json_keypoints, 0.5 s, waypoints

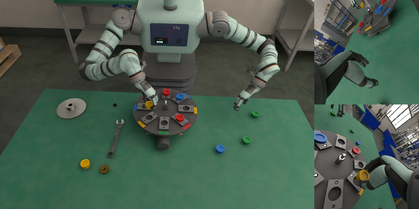R 476 -64 164, 0 -1 -100, 64 77 0, 29, tips 13 17 104, 18 58 105, 4 59 105. L 375 354 82, 0 -1 -100, -67 74 0, 51, tips 12 -7 105, 18 -71 106, 4 -71 105. Base. Camera 1142 18 822, -71 -6 -70, -7 100 -1
{"right": {"points": [475.9, -63.3, 284.0, 460.8, -83.1, 164.1, 491.8, -45.6, 163.9], "thumb": [12.6, 17.2, 104.4], "index": [17.8, 58.2, 105.1], "middle": [3.6, 58.7, 105.0]}, "left": {"points": [375.1, 355.1, 202.1, 350.8, 380.5, 82.0, 398.6, 328.0, 82.2], "thumb": [12.4, -7.4, 104.8], "index": [18.1, -71.2, 105.6], "middle": [3.6, -70.8, 105.0]}, "base": [0.0, 0.0, 0.000]}

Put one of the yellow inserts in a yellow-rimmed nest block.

{"right": {"points": [438.3, 42.9, 294.0, 430.8, 27.7, 173.9, 446.2, 58.8, 174.0], "thumb": [14.1, 37.5, 99.2], "index": [17.3, 45.0, 101.5], "middle": [4.0, 52.1, 102.8]}, "left": {"points": [367.3, 439.6, 170.1, 339.3, 462.7, 50.3, 393.8, 417.0, 49.9], "thumb": [12.5, -7.1, 104.8], "index": [18.1, -71.4, 105.6], "middle": [3.6, -70.4, 104.8]}}
